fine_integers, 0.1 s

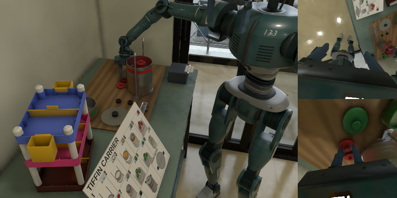R 266 -674 37, 26 19 -95, -60 80 -1, 29. L 352 16 586, 0 0 -100, 0 -100 0, 110. Base. Camera 1080 488 916, -53 -61 -60, -75 66 -1
26556,-67397,3667,-8950,26754,1421,2854,35225,1608,58644,31411,6,-2,11000,0,0,0

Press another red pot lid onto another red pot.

26584,-67392,3661,-8953,26752,1405,2854,35223,1623,58629,31409,12,-1,11000,-13,15,-2
